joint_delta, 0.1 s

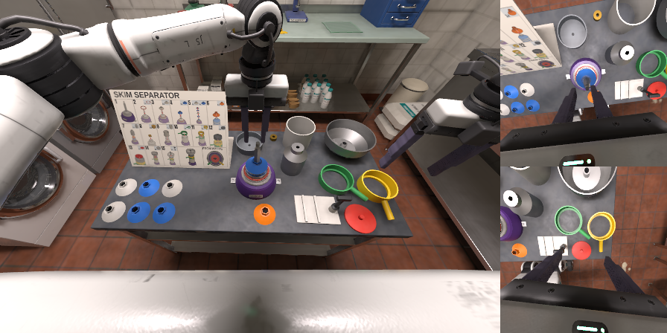R joints 113 79 -105 112 -84 95 -136, 386 -401 249, 0 0 -100, -21 -98 0, 104. L joints 95 7 -87 75 -87 95 -113, 488 -15 249, 1 0 -100, -3 -100 0, 35. Torso joints 349. Base. Camera 143 -1 588, 58 0 -81, 0 -100 0

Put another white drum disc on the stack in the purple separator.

L526560522544527535490507 B500500500
